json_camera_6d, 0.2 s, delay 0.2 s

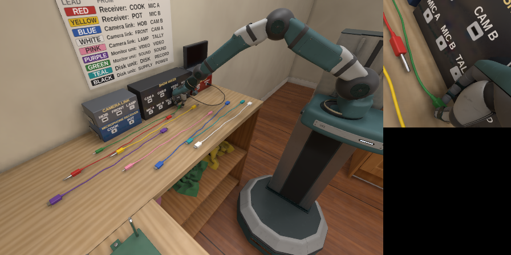R -64 -124 1008, 3 70 71, -97 -17 20, 0, tips 15 39 124, 15 63 125, 7 44 71. Base. Camera 540, 0 -79 -62
{"arm": {"position": [-0.064, -0.124, 1.008], "rotation": [-0.260, 0.690, -0.675, -0.965, -0.165, 0.202], "gripper": 0.000, "thumb": [0.015, 0.039, 0.124], "index": [0.015, 0.063, 0.125], "middle": [0.007, 0.044, 0.071]}, "base": [0.000, 0.000, 0.000]}

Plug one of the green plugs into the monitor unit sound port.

{"arm": {"position": [-0.061, -0.122, 1.006], "rotation": [0.055, 0.871, -0.488, -0.998, 0.032, -0.055], "gripper": 0.000, "thumb": [0.015, 0.041, 0.124], "index": [0.016, 0.061, 0.124], "middle": [0.007, 0.044, 0.071]}, "base": [0.000, 0.000, 0.000]}
